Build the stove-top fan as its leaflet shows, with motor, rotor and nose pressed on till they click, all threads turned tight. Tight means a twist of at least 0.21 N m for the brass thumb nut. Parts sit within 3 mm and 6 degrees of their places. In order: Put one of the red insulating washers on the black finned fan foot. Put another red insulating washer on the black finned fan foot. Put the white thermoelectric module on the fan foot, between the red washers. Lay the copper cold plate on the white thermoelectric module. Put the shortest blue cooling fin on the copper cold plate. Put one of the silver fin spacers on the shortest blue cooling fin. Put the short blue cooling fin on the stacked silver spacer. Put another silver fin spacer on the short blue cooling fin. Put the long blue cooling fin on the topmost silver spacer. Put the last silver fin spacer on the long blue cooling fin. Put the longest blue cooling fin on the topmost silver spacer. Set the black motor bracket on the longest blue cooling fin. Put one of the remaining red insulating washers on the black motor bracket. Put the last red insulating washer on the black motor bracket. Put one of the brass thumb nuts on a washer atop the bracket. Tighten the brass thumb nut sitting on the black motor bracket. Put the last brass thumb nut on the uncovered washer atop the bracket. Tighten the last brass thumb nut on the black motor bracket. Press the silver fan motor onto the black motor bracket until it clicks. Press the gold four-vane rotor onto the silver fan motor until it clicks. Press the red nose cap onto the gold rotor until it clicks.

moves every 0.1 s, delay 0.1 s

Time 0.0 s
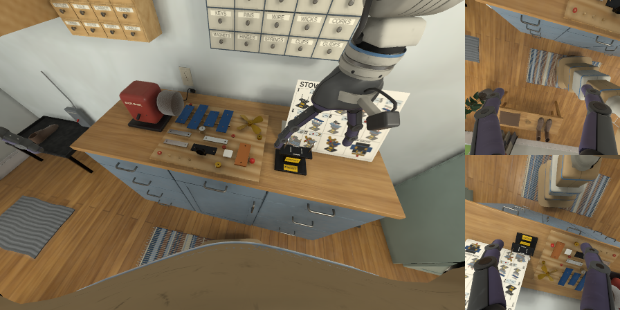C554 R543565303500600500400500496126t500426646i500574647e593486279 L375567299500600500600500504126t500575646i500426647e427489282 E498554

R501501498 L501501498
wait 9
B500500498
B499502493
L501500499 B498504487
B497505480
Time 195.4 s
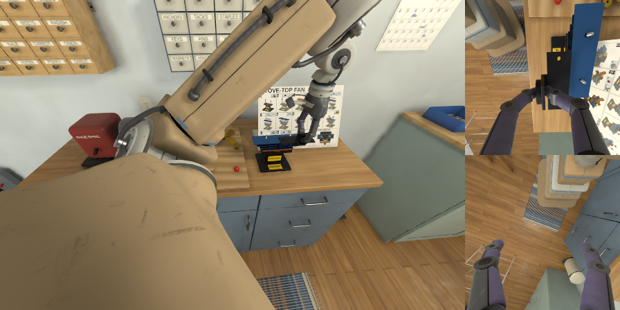C542 R582569217500600500457500590126t500426646i500574647e587498163 L558580357499600500490500600000t500509645i500494646e525499311 E565542

L499501499500500501500
hold
hold
hold
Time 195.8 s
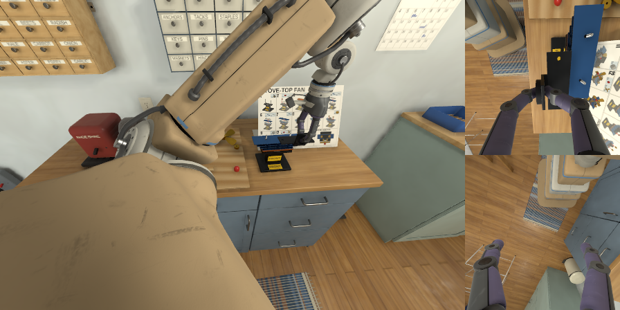C542 R582569217500600500457500590126t500426646i500574647e587498163 L558580357499600500490500599000t500509645i500494646e525499311 E565542

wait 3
L494500504
L490500510
L485501517501500500500
L481502522
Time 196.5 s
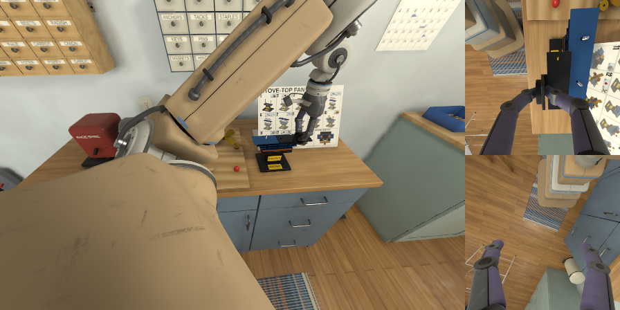C542 R581569217500600500457500590126t500426646i500574647e587498164 L556580359499600500490500599000t500509645i500494646e525499313 E565542

L480502523
L481501522501499500500
L486503516
L492505507
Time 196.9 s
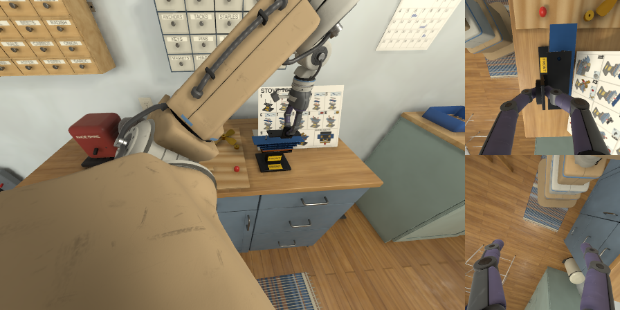C542 R582569217500600500457500590126t500426646i500574647e587498163 L550580368499600501490499599000t500509645i500494646e523500318 E565542

L496504502
hold
L499500499501500500500
hold
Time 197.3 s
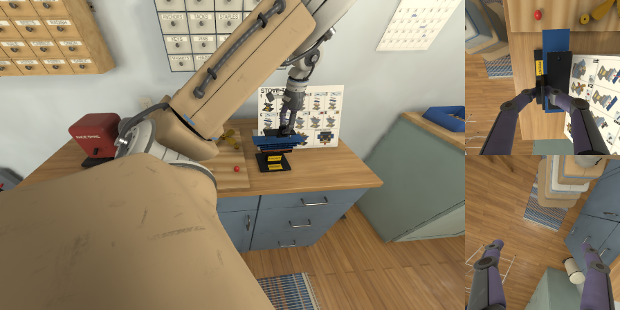C542 R582569217500600500457500590126t500426646i500574647e587498163 L547582372499600501489498599000t500509645i500494646e523501320 E565542

L499501498
L499502498
L499503499
L499505499
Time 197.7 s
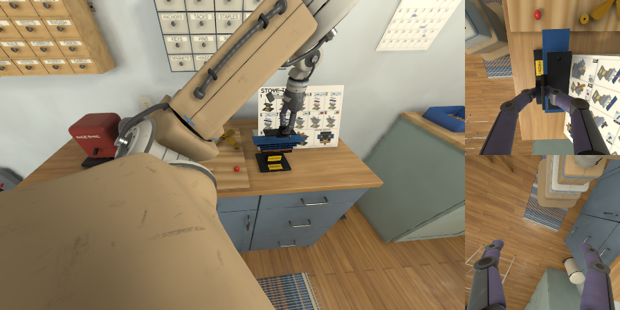C542 R582569217500600500457500590126t500426646i500574647e587498163 L547582372499600502489498599000t500509645i500494646e523501319 E565542

L499505499
L498504499
hold
L498501498500499500500
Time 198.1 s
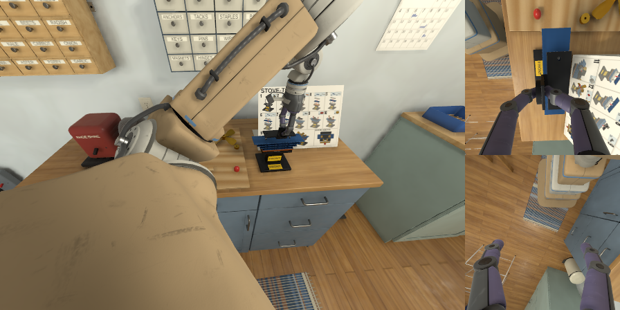C542 R582569217500600500457500590126t500426646i500574647e587498163 L547584372498600502489498599000t500509645i500494646e524502320 E565542

L498501498
L499502497500501500500
L500502497500503500500
L501501498500501500500
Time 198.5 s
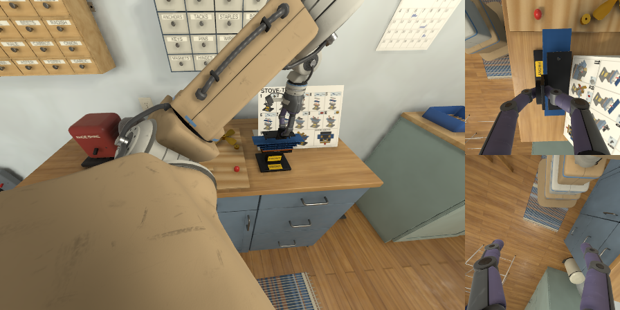C542 R582569217500600500457500590126t500426646i500574647e587498163 L547584372498600502489498599000t500509645i500494646e524502319 E565542

L501501499
L500501500500498500500
L498501500
L497501500500501500500
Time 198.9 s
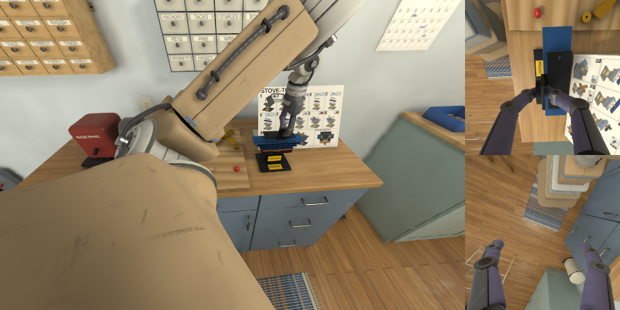C542 R582569217500600500457500590126t500426646i500574647e587498163 L547585372498600502489498599000t500509645i500494646e524502320 E565542

L497502499501502500500
L498502498
L499503498500499500500
L500502498
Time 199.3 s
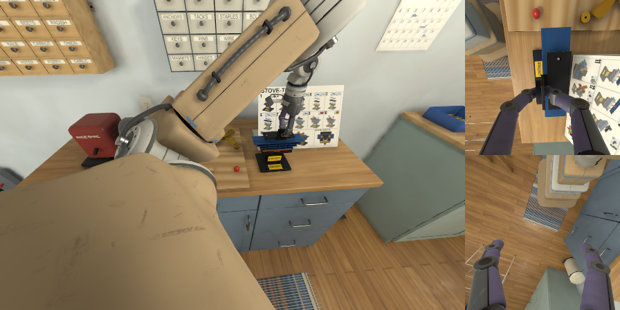C542 R582569217500600500457500590126t500426646i500574647e587498163 L547585372498600502490498599000t500509645i500494646e524502319 E565542

hold
hold
hold
L499505498502500501500
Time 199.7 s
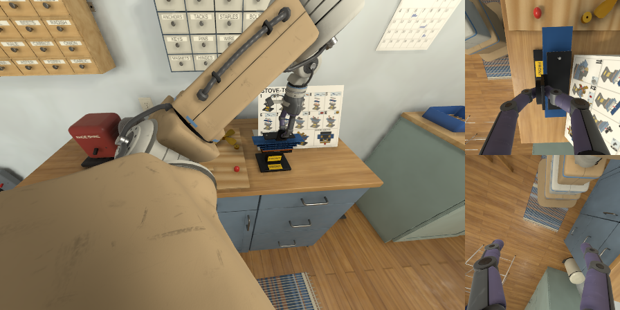C542 R582569217500600500457500590126t500426646i500574647e587498163 L547586372498600502489498599000t500509645i500494646e524503320 E565542

L499509497
L499509497502500501500
L499507499
L499504499
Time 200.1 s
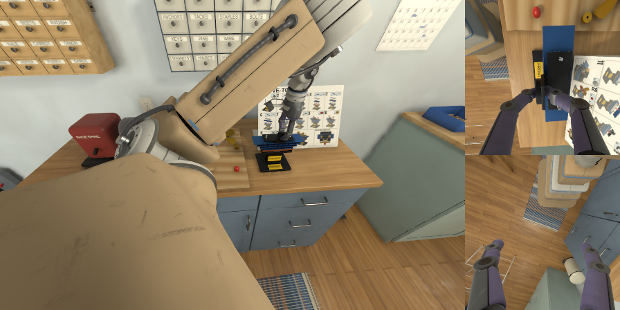C542 R582569217500600500457500590126t500426646i500574647e587498163 L547589371497600504489496599000t500509645i500494646e527504318 E565542

hold
hold
hold
hold
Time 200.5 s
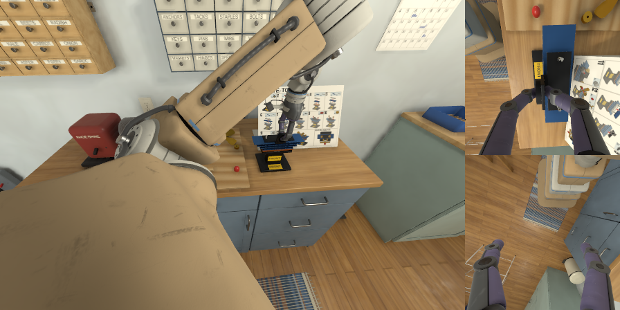C542 R582569217500600500457500590126t500426646i500574647e587498163 L547589372497600504489495599000t500509645i500494646e527505318 E565542

Lt500487494i500518490
Lt500499500i500501500
Lt500502500i500498500
Lt500504500i500497500
Lt500506499i500493499
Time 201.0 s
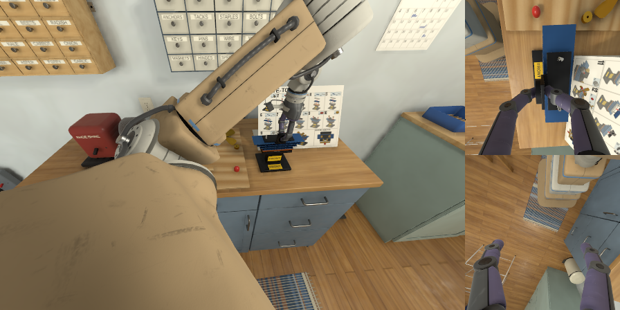C542 R582569217500600500457500590126t500426646i500574647e587498163 L547589372497600504489495599002t500510646i500492647e527505318 E565542

Lt500507500i500493500
Lt500503500
hold
hold
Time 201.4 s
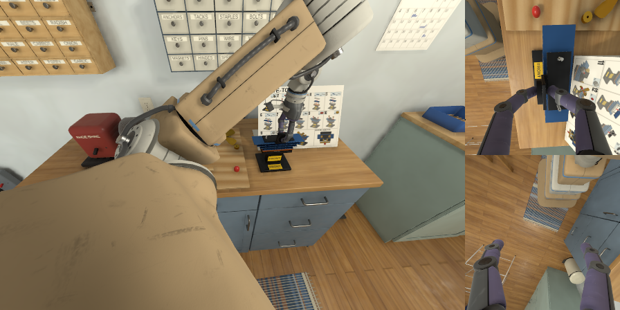C542 R582569217500600500457500590126t500426646i500574647e587498163 L547589372497600504489495599014t500517646i500486646e527505318 E565542

L499500499
L499499499
L499498498
L499497498
L499494499
